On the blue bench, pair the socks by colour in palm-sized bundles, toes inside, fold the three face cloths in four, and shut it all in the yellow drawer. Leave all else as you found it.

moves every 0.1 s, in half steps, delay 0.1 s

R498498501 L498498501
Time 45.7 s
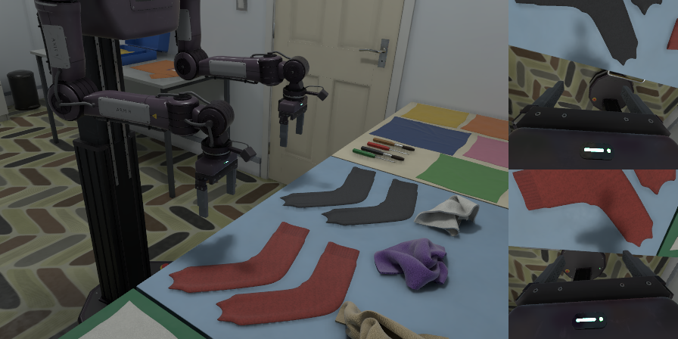C525 R479626468500600500453500412110e392569494 L530618553500600500453500412110e449569593

B503502498
B511508494
B522516489
B532523484
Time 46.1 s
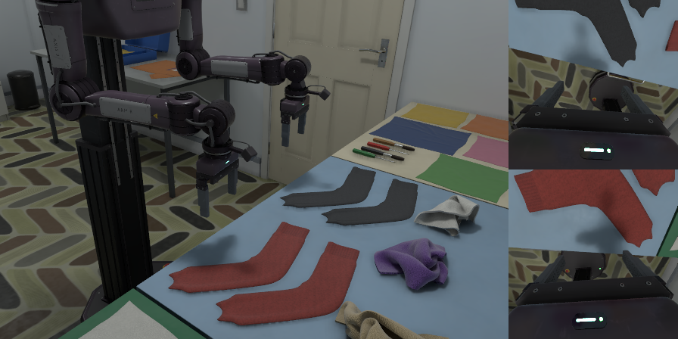C525 R481626467500600500451500413110e394569494 L533618552501600500452500412110e452569593

B540528479
B545531476
B547532475
B547532476
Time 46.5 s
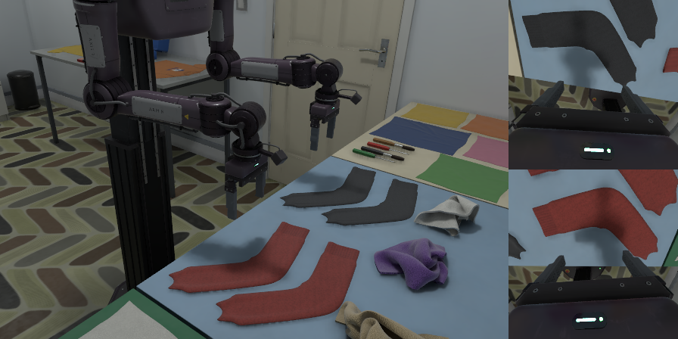C525 R499626465500600500446500416110e411569497 L557619546500600500446500416110e475569592

B544531477
B538527480
B530521484
B521515489
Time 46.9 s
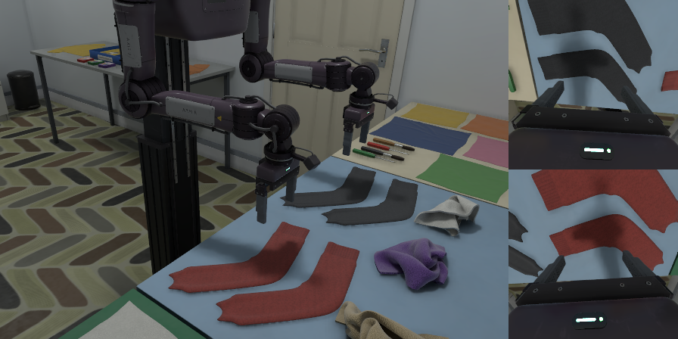C525 R516626462499600500440500420110e431569499 L579619538500600500440500420110e501569590

B511508494
hold
R493498500
hold
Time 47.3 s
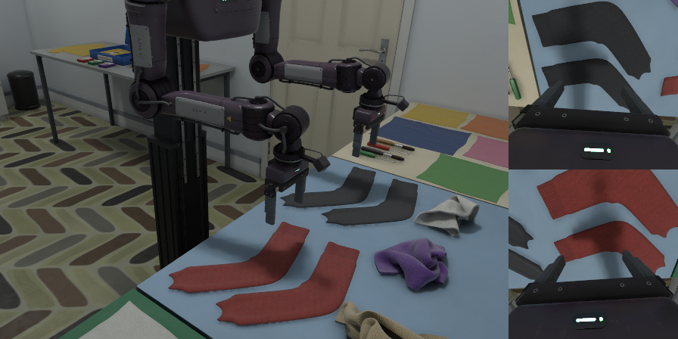C525 R519626460500600500439500421110e436569500 L583618536500600500439500421110e508569589

hold
hold
hold
hold
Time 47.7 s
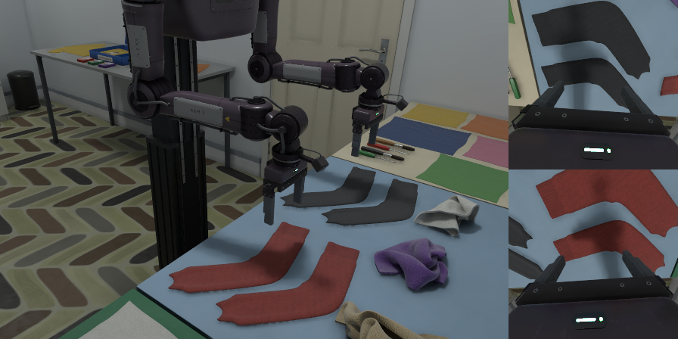C525 R519627460500600500439500421110e437569499 L583618536500600500439500421110e509569588

hold
hold
hold
B500504500
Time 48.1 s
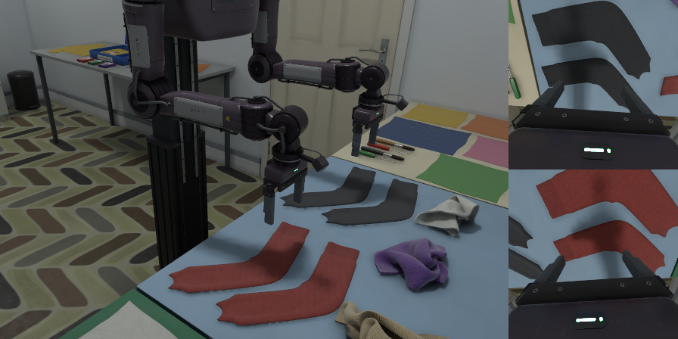C525 R518626460500600500439500421110e437569500 L583618536500600500439500421110e509569588

B500514500
B500527500
B500539500
B500547500
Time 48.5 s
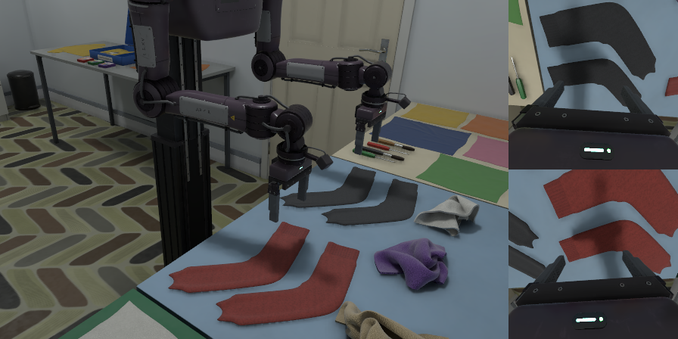C525 R523627466500600501439501421110e441569504 L587618542500600501439501421110e512569593

B500552500
B500552500
B500548500
B500541500
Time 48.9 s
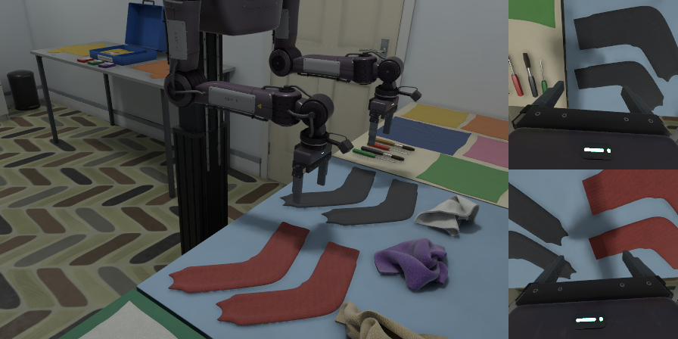C525 R538626485500600500439500421110e454569522 L602618561500600500439500421110e526569611

B500531500
B500518500
hold
hold
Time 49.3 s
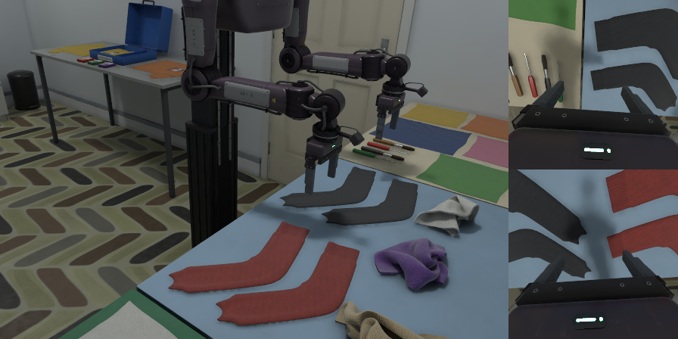C525 R545626495499600500439500421110e463569533 L609619571500600500439499421110e535569622

hold
hold
hold
hold
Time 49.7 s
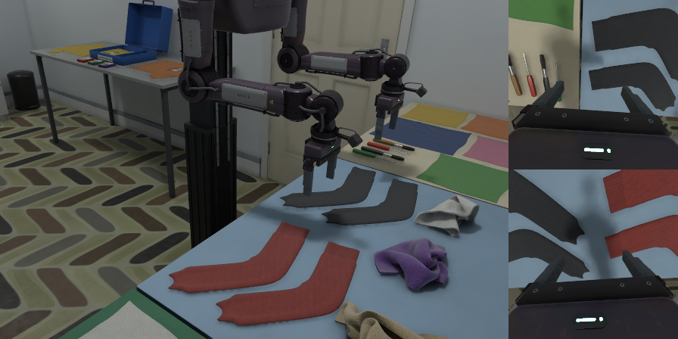C525 R544627493500600500439500421110e462569533 L608618569500600500439500421110e534569622

hold
hold
hold
R508492504500514500488 L507496485500496500488
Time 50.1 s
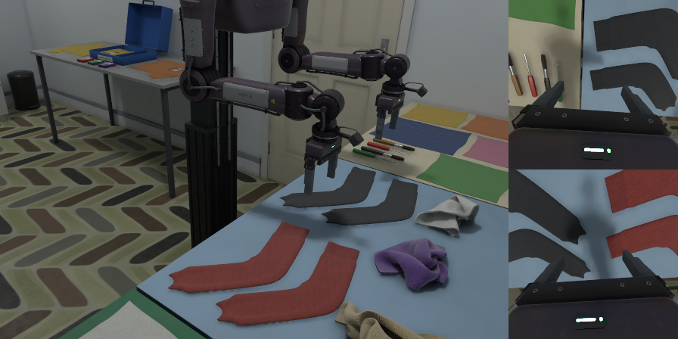C525 R544626494500600500439500421110e463569533 L609618570500600500439500421110e534569622

R520484511500526500477 L518494473500492500477
R523480513500530500500 L522492468500490500500
R523480513500530500465 L522492468500490500468
R522480511500530500500 L520490469502490499500
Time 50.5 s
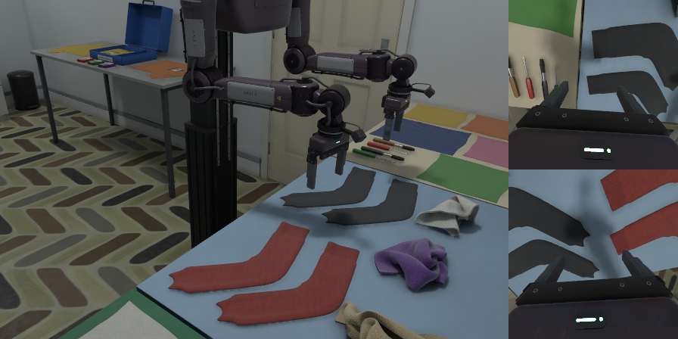C525 R549623496500600500425500434101e465569532 L613618564500600500444499417086e539569618

R521480512500532500469 L520490469502490499485
R521482512499530498500 L520490469502490499500
R521482512499530498486 L519490468500490500488
R521480512500530500500 L520490469500488500500
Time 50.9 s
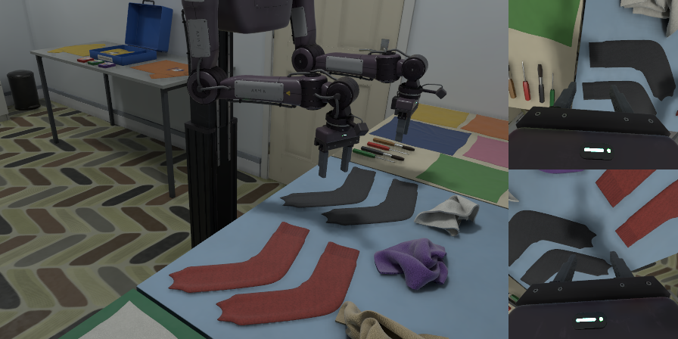C525 R554619499500600500412500453056e468569529 L618616557500600500450500414057e546568613

R523482513502530499488 L520492469502490499488
R523482513502530499500 L520492469502490499500
R520482511500528500500 L520492472502490499500
R512488506500518500500 L512494482
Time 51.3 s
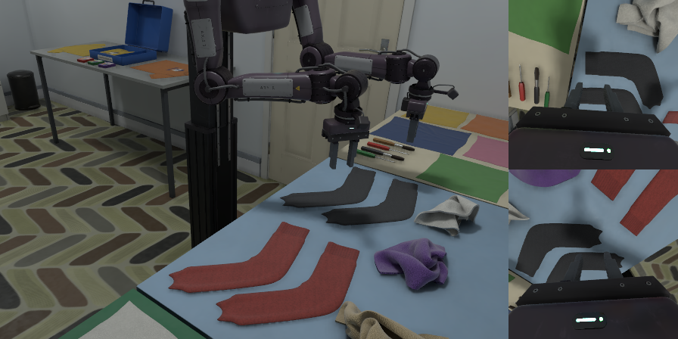C525 R559615501500600500403500475039e473569527 L623615550500600500457500410040e552566607

hold
R497498502
hold
hold
